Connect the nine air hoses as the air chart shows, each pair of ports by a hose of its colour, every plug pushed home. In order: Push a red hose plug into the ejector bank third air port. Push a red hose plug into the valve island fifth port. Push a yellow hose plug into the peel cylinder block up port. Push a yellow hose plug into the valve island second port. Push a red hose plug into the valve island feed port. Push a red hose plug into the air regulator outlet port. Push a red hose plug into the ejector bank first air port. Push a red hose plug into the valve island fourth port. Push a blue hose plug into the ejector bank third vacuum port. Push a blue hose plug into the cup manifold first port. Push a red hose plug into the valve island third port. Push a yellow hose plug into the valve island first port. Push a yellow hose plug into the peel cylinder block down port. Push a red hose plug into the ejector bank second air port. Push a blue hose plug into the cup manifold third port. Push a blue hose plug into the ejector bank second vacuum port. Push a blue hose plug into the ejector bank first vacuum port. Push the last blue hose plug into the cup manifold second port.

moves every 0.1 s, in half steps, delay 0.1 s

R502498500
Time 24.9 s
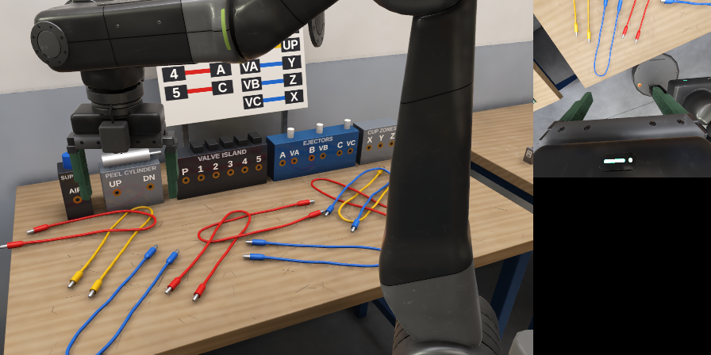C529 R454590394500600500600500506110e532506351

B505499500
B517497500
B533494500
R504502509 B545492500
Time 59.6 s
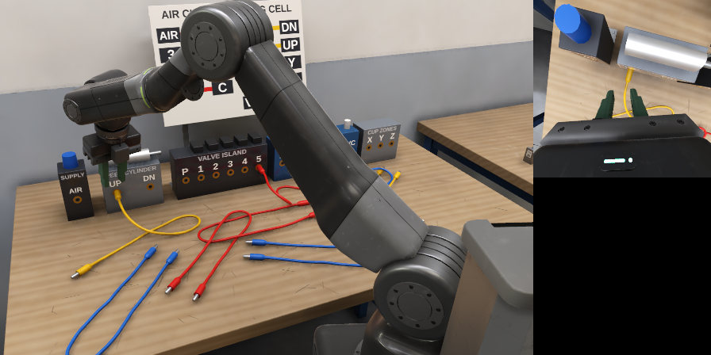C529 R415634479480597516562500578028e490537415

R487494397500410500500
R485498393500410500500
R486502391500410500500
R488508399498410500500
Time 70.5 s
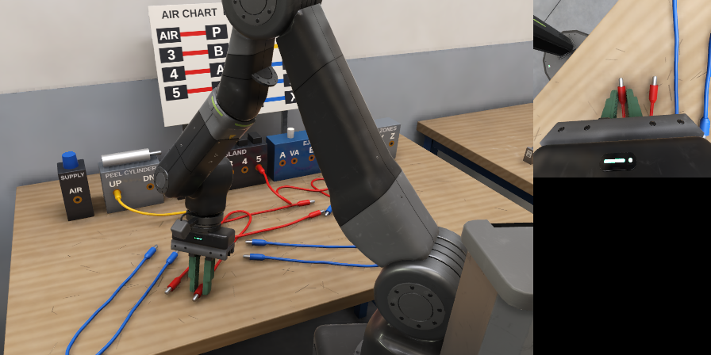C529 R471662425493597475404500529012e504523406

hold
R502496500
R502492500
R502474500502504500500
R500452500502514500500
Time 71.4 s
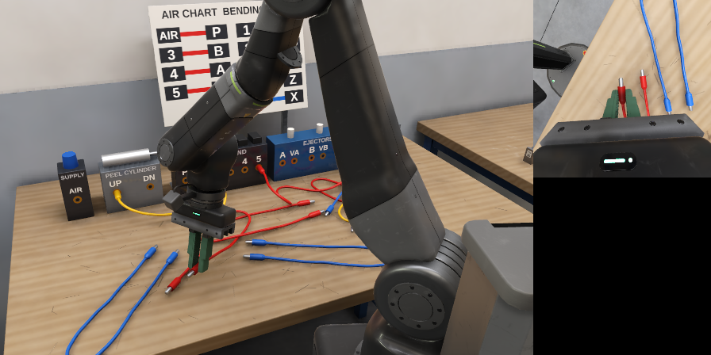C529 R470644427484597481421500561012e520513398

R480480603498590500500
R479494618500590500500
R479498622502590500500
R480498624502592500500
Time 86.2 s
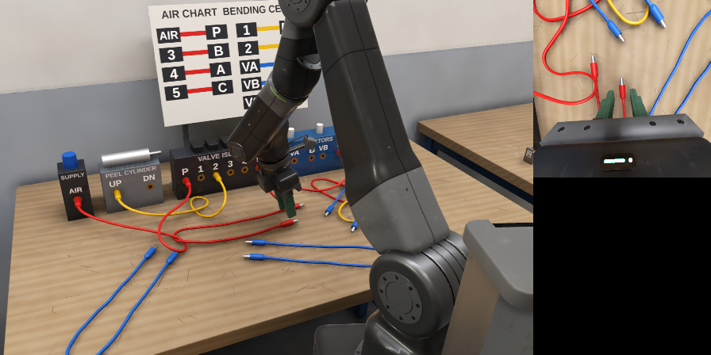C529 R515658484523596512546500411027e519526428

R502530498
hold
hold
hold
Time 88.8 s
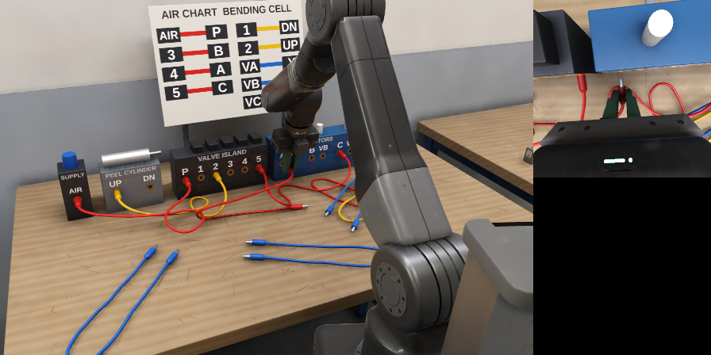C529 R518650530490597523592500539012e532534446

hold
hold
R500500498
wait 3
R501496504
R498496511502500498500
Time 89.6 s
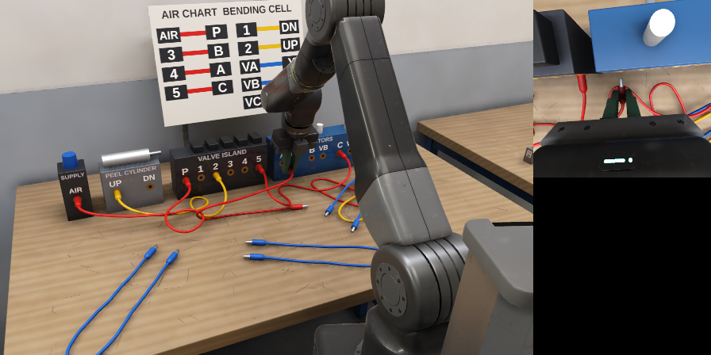C529 R518650530490597523592500539012e532534446

R495498515
R493498518
R493498519
R491498520
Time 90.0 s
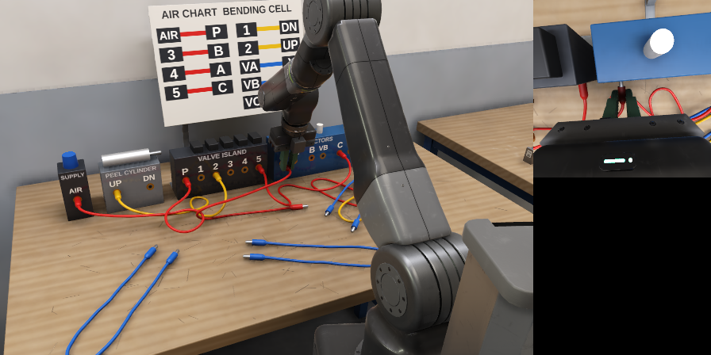C529 R516650534491597523592499539012e531536448

R493498518
R493498516
R494498513
hold
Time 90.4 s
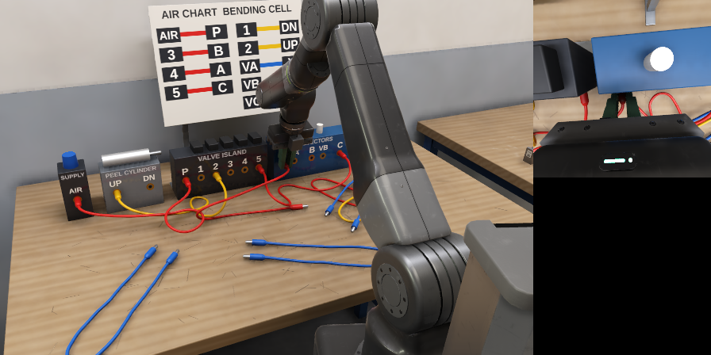C529 R515650536491597523592499539012e531538449

R500498500
R503498495
R503498493
hold
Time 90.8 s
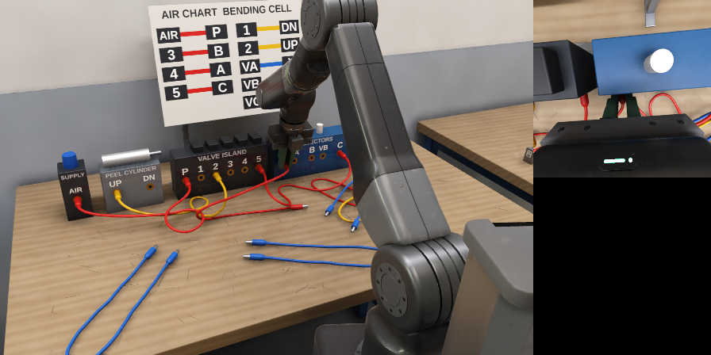C529 R515650536491597524592499539012e531537449

hold
R503496493498500500515
hold
hold
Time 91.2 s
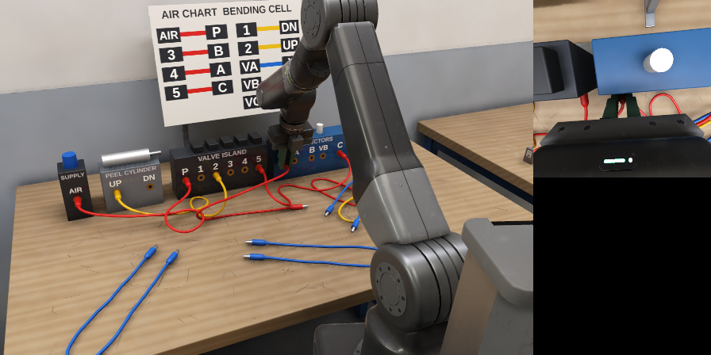C529 R515650536490597524592500539012e531537449

hold
hold
hold
R502488498
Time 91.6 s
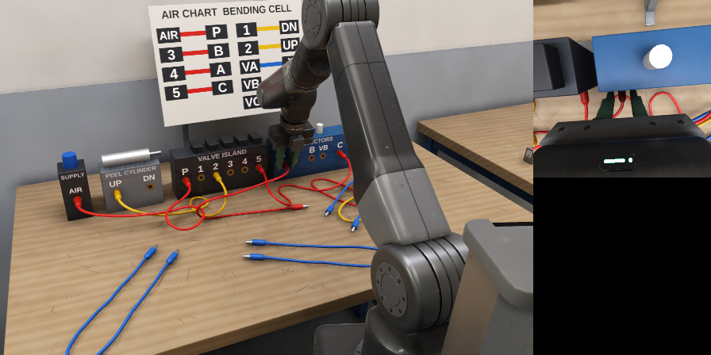C529 R516650535490597523592500539027e531537448

R504468491500504500500
R509444480500522500500
R516426467500548500500
R519432450500570500500
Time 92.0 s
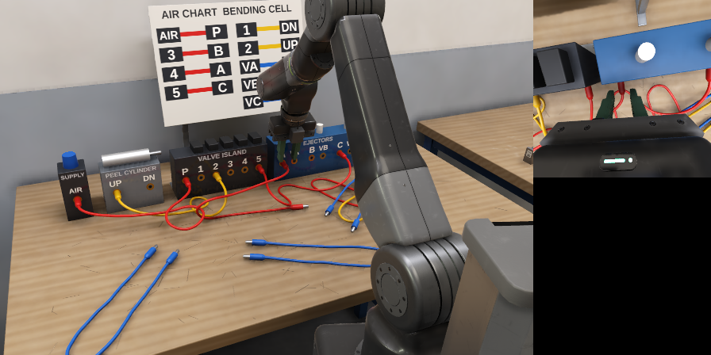C529 R518637530497597525599500515027e532530441

R517456434502582500500
R514482422500586500500
R513498414500588500500
R512512419500590500500
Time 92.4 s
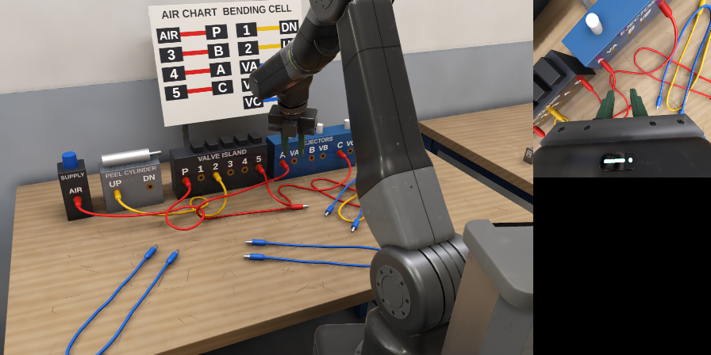C529 R521634515511597523591500459027e532522430

R510524429500588500500
R508540444500586500500
R507556460500586500500
R504558477500574500500
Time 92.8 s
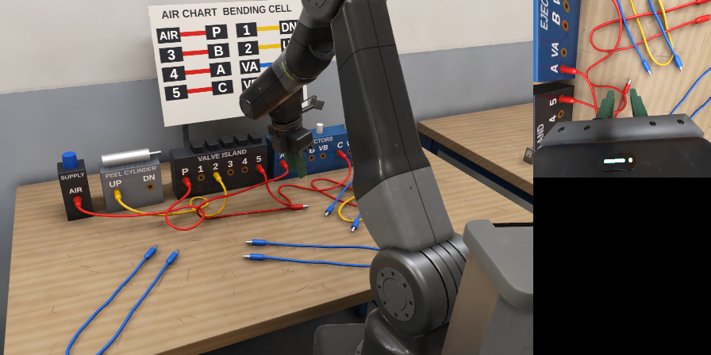C529 R522642503523597512547500412027e527524431

R502548489500554500500
R503528493500532500500
R501510496500514500500
R502502498
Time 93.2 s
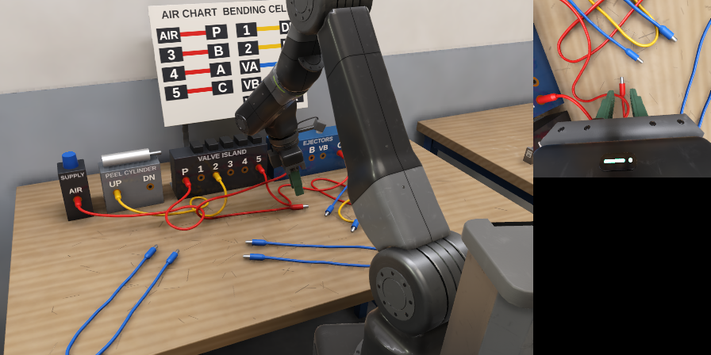C529 R522650502526596505521500402027e525528435

hold
hold
hold
R502506500500514502500
R504516499500526502503
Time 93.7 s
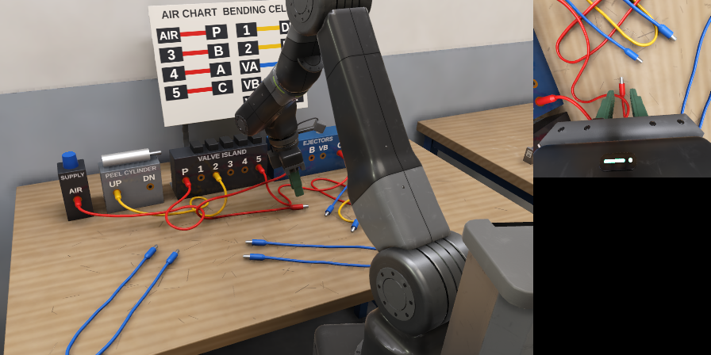C529 R522650502526597504516500401027e524529436

R504534501500530500500
R504546499500528500500
R502546498500518502500
R502536498502506502469
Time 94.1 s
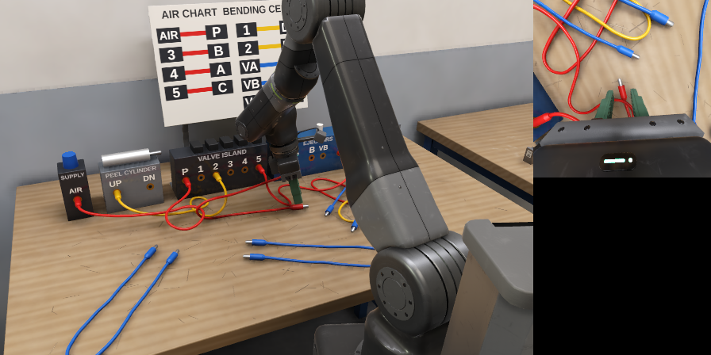C529 R523658502526597499498499400030e522534442

R502520498
hold
R502498498500500500500
hold
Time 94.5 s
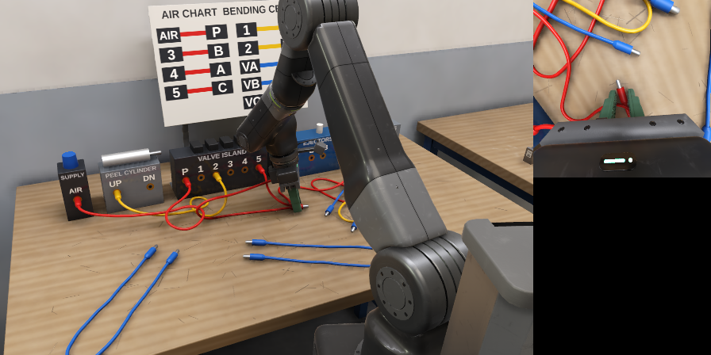C529 R523662502525597500497500400013e522536443

hold
hold
R502496500
R502490500500498500500
R502470498500492500500
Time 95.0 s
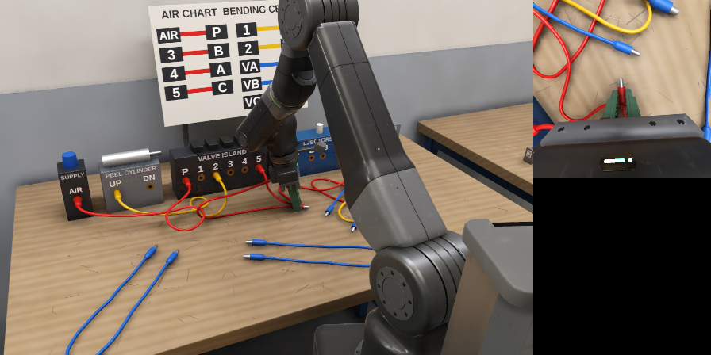C529 R523661502526597500498500400012e522535443

R500448500500480500500
R498428502500450500500
R493418505500420500500
R477430510500406500500
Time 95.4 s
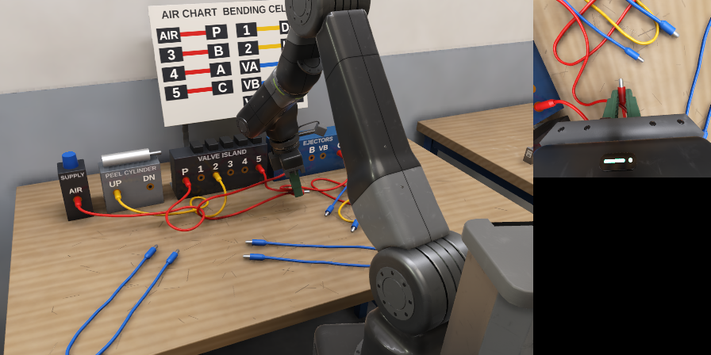C529 R522647503524597509534500406012e526527434

R460454513500404500500
R439474521500404500500
R425486522500404500500
R421498524500404500500
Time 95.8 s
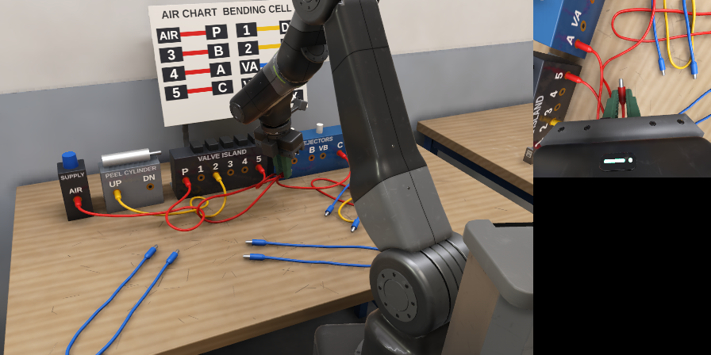C529 R509640507512597522588500453012e525523428

R425508526500402502500
R437524534500404502500
R454536537500410502500
R470540538500434500500
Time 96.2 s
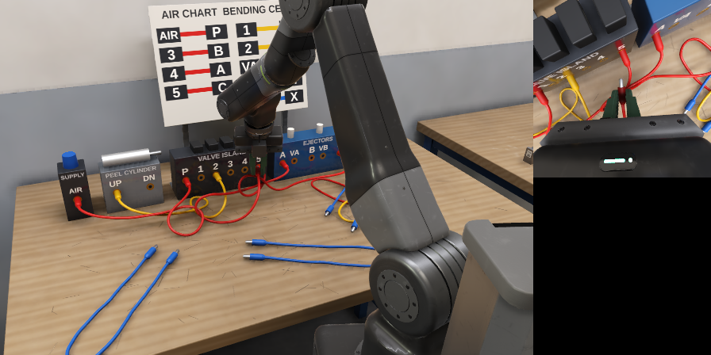C529 R495646515494597525598500522012e521528434

R480532534500462500500
R491518518500484500500
R499504504
hold
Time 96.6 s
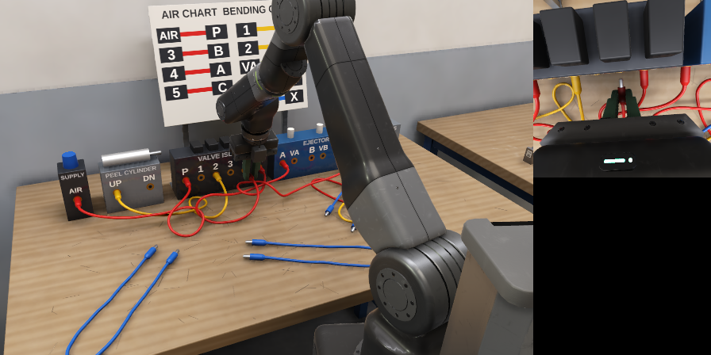C529 R492650519490597523592500539012e520533439

hold
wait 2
R504498499
hold
hold
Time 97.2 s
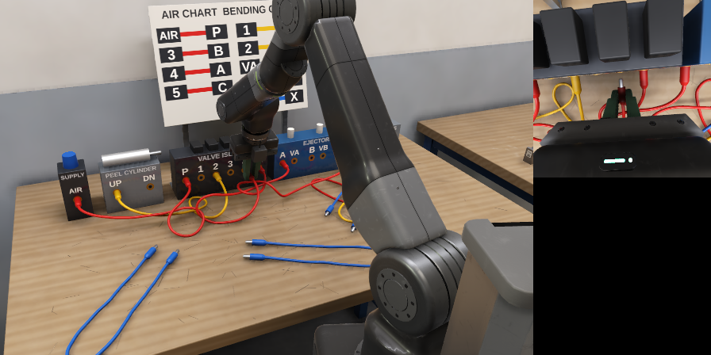C529 R493650520490597523592500539012e520533439

hold
R499498504502498502500
R496498511505498503500
R495498517
R493498519
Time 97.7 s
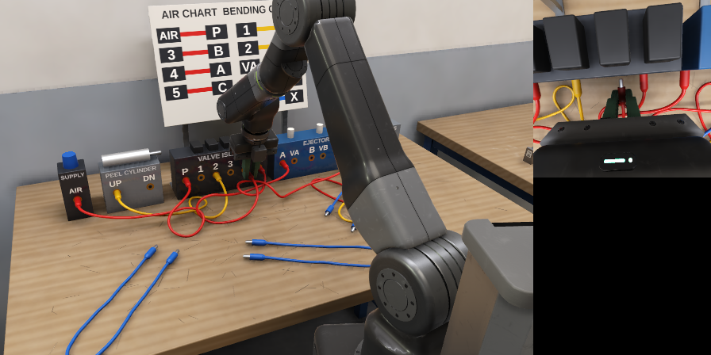C529 R492650522489596525592500539012e519534440

R491498520
R493498519
R493498518
R495498517
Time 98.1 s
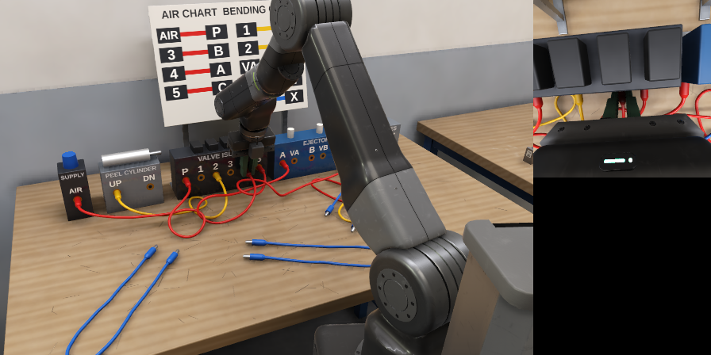C529 R490650525489597524592500539012e519536442

hold
R497498509
R500498502
R502498498
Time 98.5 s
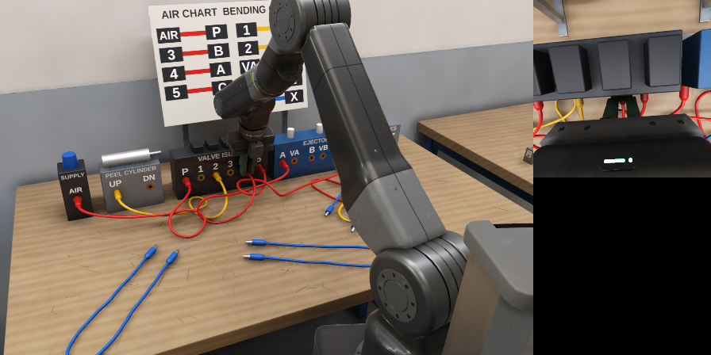C529 R490650526489596524592500539012e518536442

R503498495
hold
hold
R504498497500498500516
hold
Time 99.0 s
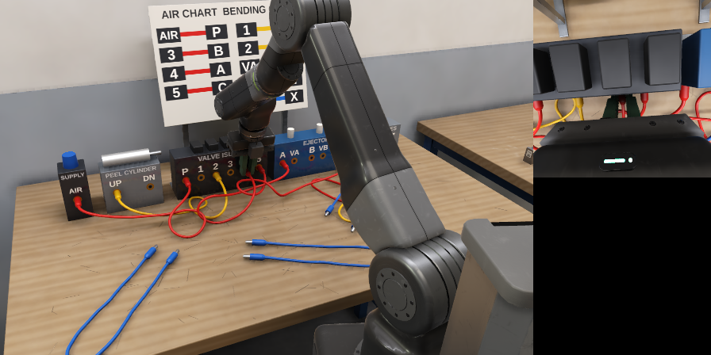C529 R490650526489596525592500540012e519536442

hold
hold
R501486496
R504464489500498500500
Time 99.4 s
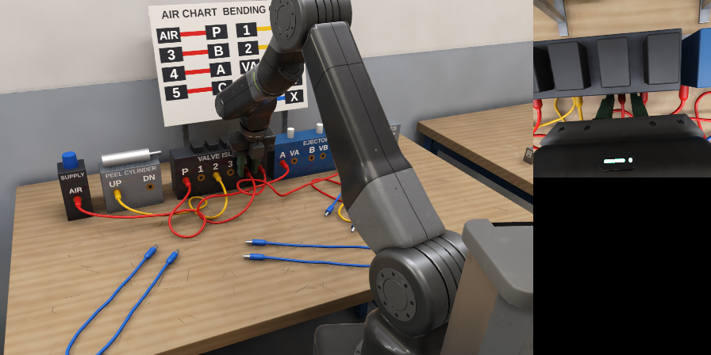C529 R490650525489596525592500540028e519535441

R512440477500482500500
R523422461500456500500
R545428447500436500500
R573456440500422500500
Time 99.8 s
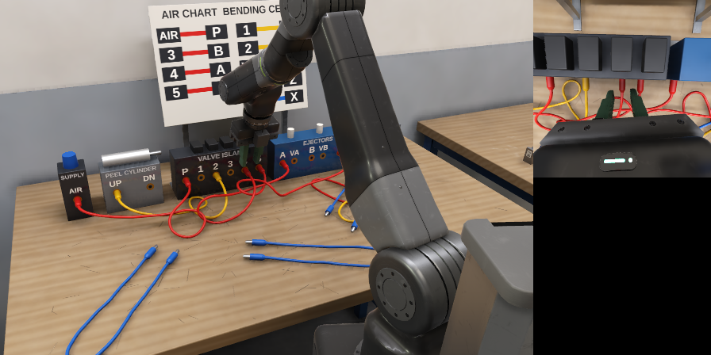C529 R495635518482596521576500565028e527525432

R595482438498418500500
R603496441498418498500
R605500440500418498500
R607502440500420500500
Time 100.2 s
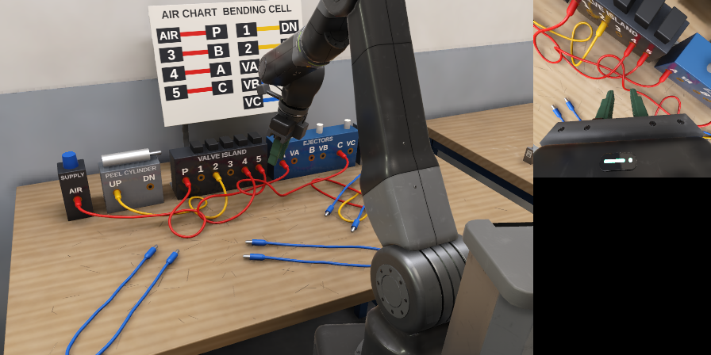C529 R514633506474596509531500595028e540519428

R609502438498420500500
R609504440498420498500
R609506442500420498500
R607510442500418498500
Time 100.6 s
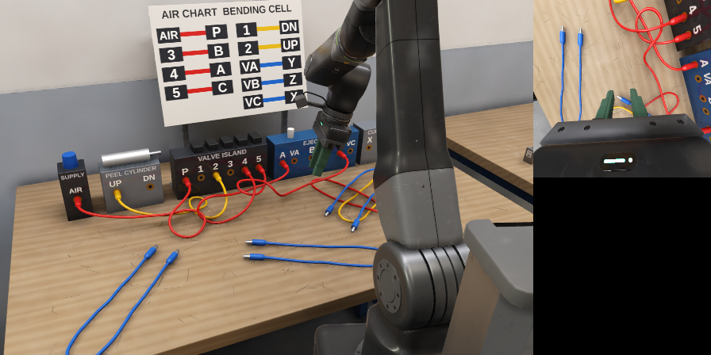C529 R537634494474596492471500596028e550517427

R594528448500416498500
R570556461500414498500
R544568474500426498500
R520562488500446498500
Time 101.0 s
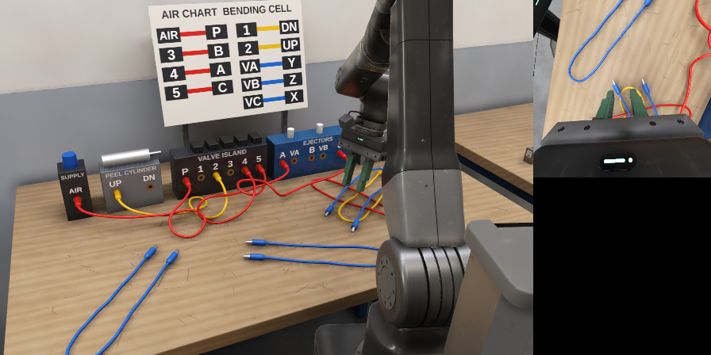C529 R556644484485596478417500556028e553520433

R507540495500468498500
R502518498
R500502498500498500500
hold
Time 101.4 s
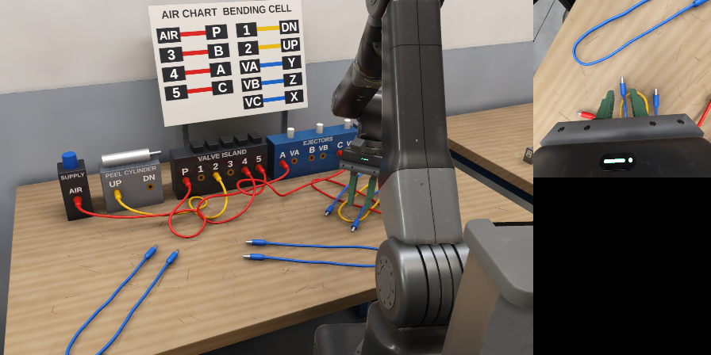C529 R556650483489596476410500543028e552523437

hold
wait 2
R498500498
hold
hold
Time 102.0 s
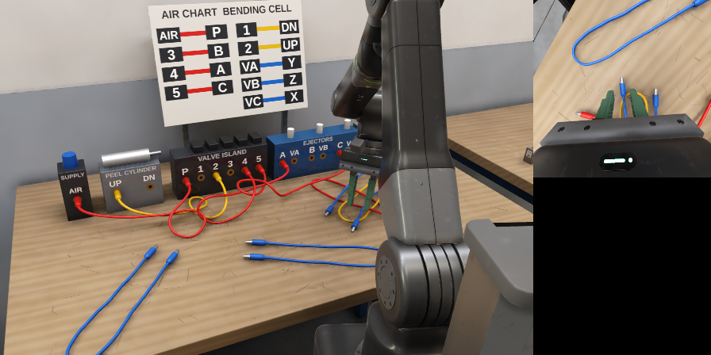C529 R556650483489596476410500544028e552523437

hold
R500506498508486497500
R499516496513474496500
R499532496515470495500
R501544496515472495500
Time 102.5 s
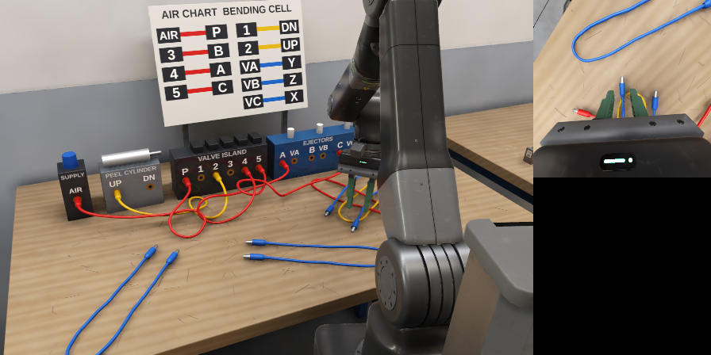C529 R556652483494598481405500532028e550523437

R500546498510484498500
R502540498504494499472
R502522498
R500506498
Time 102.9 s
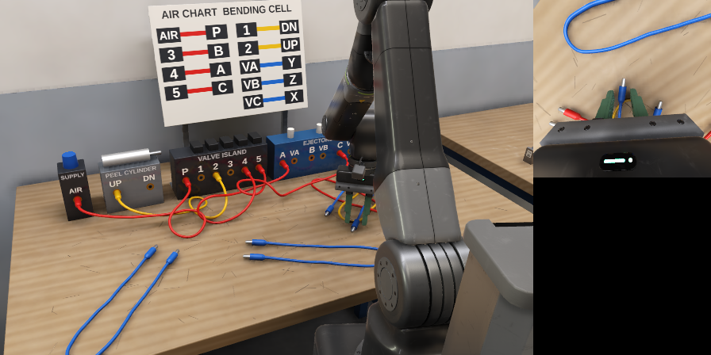C529 R556662483497599486402500521028e549526441

hold
hold
hold
hold
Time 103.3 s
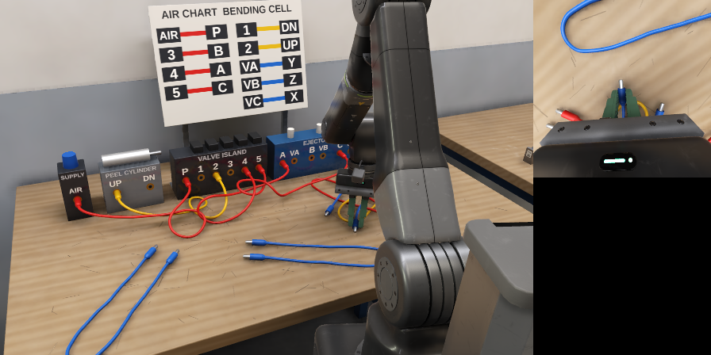C529 R556662483497599486402500522013e549526441

R500496498
R500492498500502500500
R500474498500506500500
R500452498500514500500
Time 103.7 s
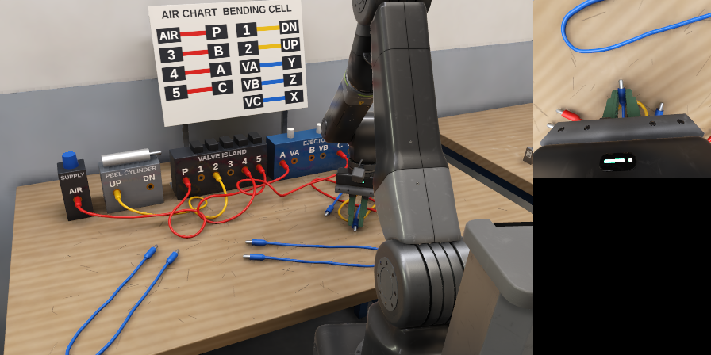C529 R556659483497599486403500524012e549525439

R500426502498542500500
R502412510496570503500
R508428535496584503500
R513454561496588503500
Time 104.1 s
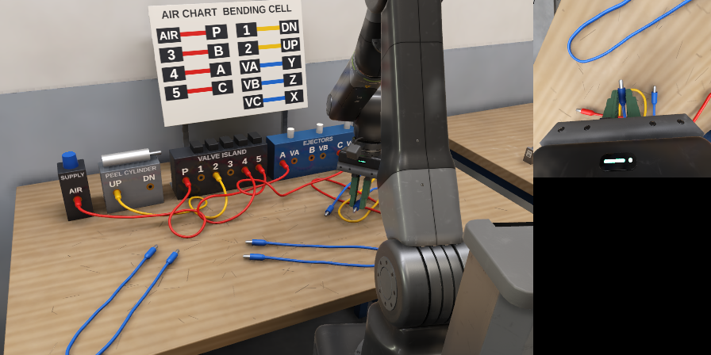C529 R556645485491599487418500558012e553518430

R519478584496592503500
R524492597499592504500
R525500605499592504500
R527498605501592504500
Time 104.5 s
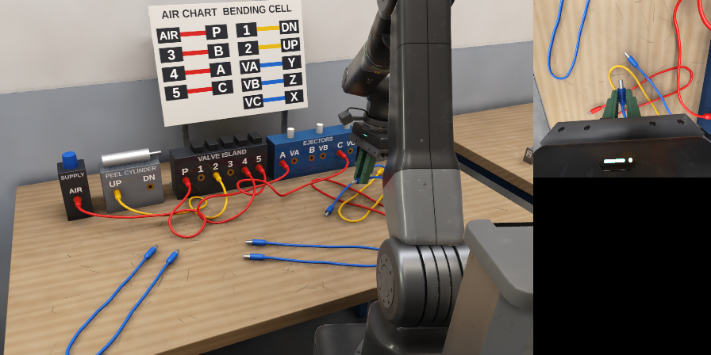C529 R561641504481598495474500597012e558524439

R527498605503592504500
R527498605503592504500
R527502605503592504500
R524508601503590504500
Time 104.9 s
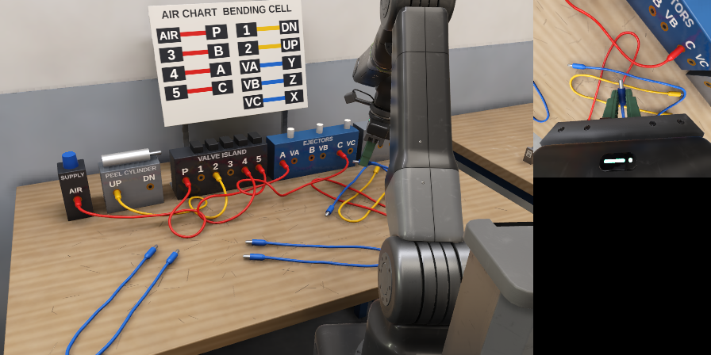C529 R568641531480597511551501586012e561532449

R512524591504590501500
R500538579504584501500
R488540559504558501500
R487534541504530499500
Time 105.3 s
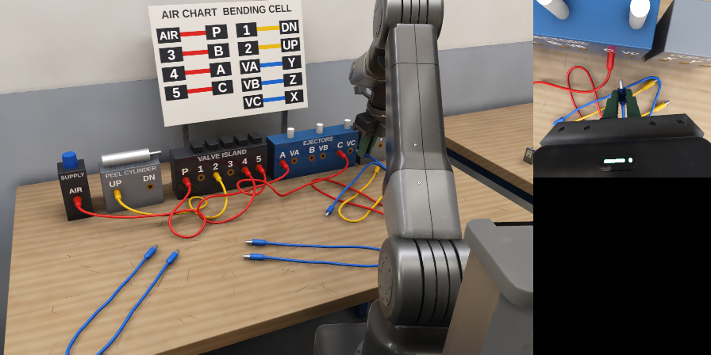C529 R569648548488597522590501544012e559542458

R489518520502512500500
hold
hold
hold
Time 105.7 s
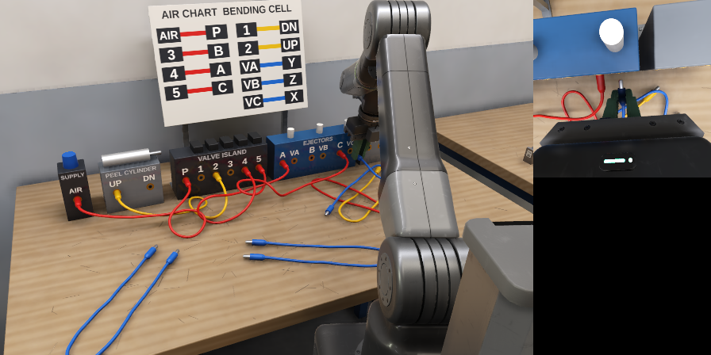C529 R567650551490597523592500539012e558544460

hold
R497500505500502498500
R494498513
R493498518
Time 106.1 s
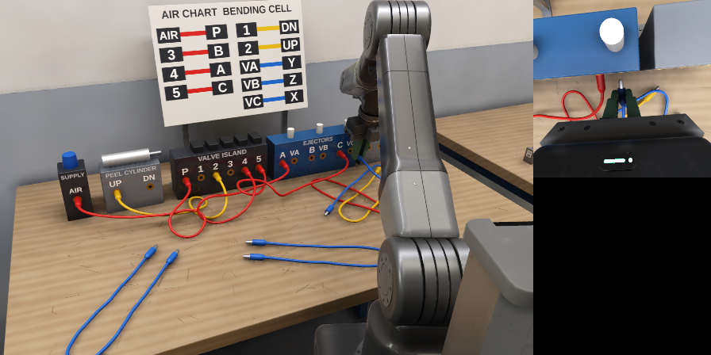C529 R567650552491597523592500538012e557546461

R493498518
R491498518
R491498518
R491500518
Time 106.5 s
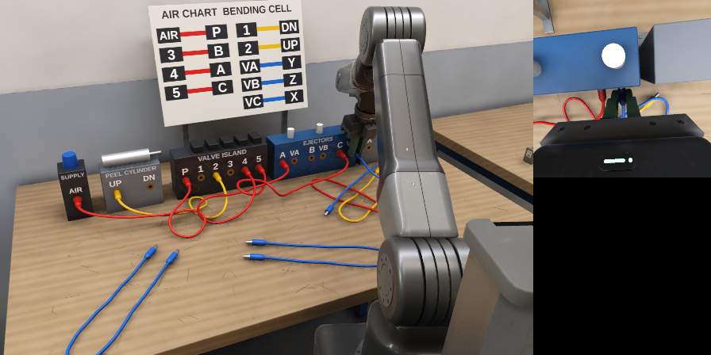C529 R565650556491597522592500538012e556549463

R493500516
R494500513
hold
R500500500
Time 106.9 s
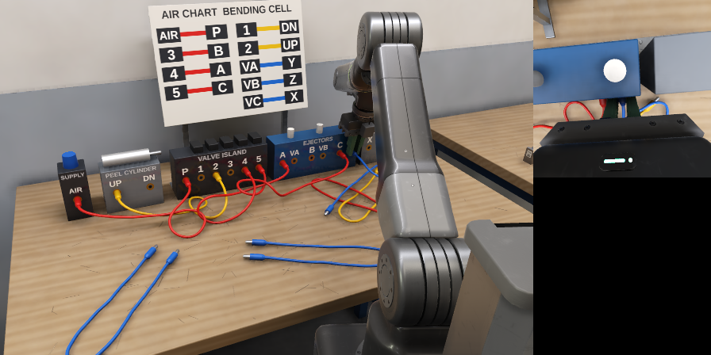C529 R565650558491597522592500538012e556550464

R501500494
hold
R501498494
hold
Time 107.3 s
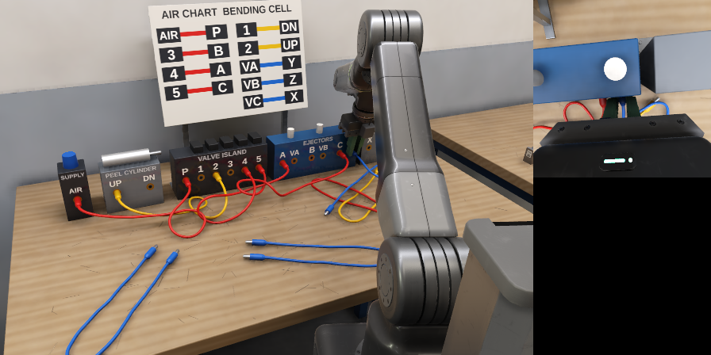C529 R565650558491597523592500538012e556549463

hold
R501498494500500500515
hold
hold
hold
